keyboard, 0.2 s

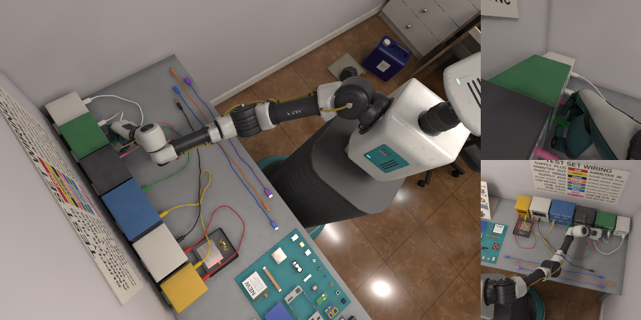R -254 1083 382, -36 90 -23, -59 -4 80, 11, tips 17 29 106, 17 66 108, 6 43 74, -10 41 66, -21 39 60. Base. Camera 1118, 18 94 30, 98 -18 0

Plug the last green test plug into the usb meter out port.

> d4 f1 w4 i4 j3
